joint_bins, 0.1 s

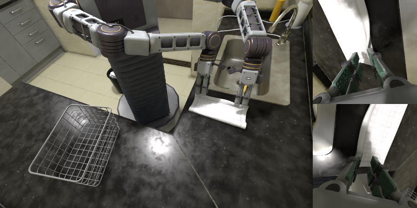R joints 85 -23 -105 62 -111 92 45, 501 231 803, 35 -28 -89, 59 -67 45, 25. L joints 55 67 -65 97 82 -58 -112, 637 350 804, 36 -28 -89, -59 67 -45, 24. Torso joints 268. Camera 950 -80 1408, -61 10 -78, 34 93 -14

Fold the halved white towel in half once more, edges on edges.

132 137 131 144 130 129 125 86 130 129 129 132 124 123 144 72 128
